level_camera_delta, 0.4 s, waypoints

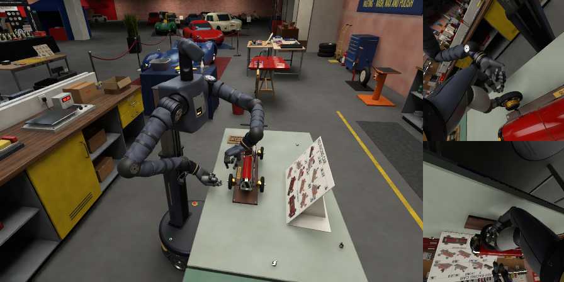R 21 812 982, 95 1 -31, 10 94 34, 3, tips 16 35 125, 16 61 126, 7 44 67, -10 42 59, -22 40 54. L 85 735 1017, -11 97 -22, 99 7 -16, 9, tips 15 -30 124, 15 -65 126, 6 -43 74, -10 -40 66, -21 -39 59. Base. Camera 892, -1 49 87, 100 3 0

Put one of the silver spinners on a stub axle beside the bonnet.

R515507524489484501497t501508498i501492497m500501498r500501499l500501499 L500500500t500499500i500500500m500500499r500500499l500500500 B500500500
